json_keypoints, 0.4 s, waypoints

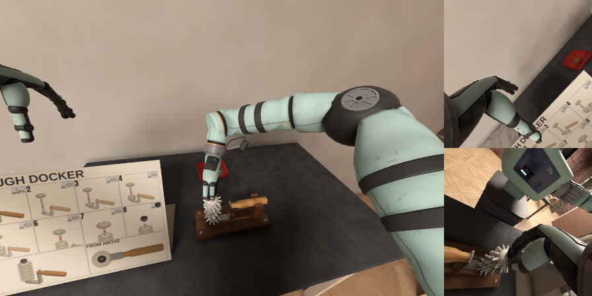R 470 -36 169, 0 0 -100, -90 44 0, 21, tips 12 23 104, 19 56 105, 6 57 105. L 489 275 397, 0 0 -100, -100 0 0, 81, tips 13 10 103, 18 -89 104, 3 -90 105. Base. Camera 185 -12 532, 81 -13 -58, -14 -99 3
{"right": {"points": [470.1, -35.4, 289.1, 488.1, -44.8, 169.1, 451.3, -26.8, 169.1], "thumb": [12.1, 22.6, 104.1], "index": [19.3, 55.7, 105.2], "middle": [5.9, 56.7, 105.0]}, "left": {"points": [489.1, 275.8, 516.6, 438.7, 275.3, 396.6, 539.3, 275.5, 396.5], "thumb": [12.7, 10.3, 103.3], "index": [17.8, -89.0, 104.3], "middle": [3.5, -89.5, 105.2]}, "base": [0.0, 0.0, 0.000]}

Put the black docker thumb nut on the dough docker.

{"right": {"points": [472.1, -36.1, 280.8, 482.2, -42.6, 160.7, 459.1, -31.4, 160.9], "thumb": [13.4, 35.7, 100.5], "index": [18.2, 48.7, 103.7], "middle": [5.9, 51.2, 103.5]}, "left": {"points": [489.5, 274.6, 516.6, 439.0, 274.5, 396.6, 539.6, 274.6, 396.5]}, "base": [0.6, 0.0, 0.000]}
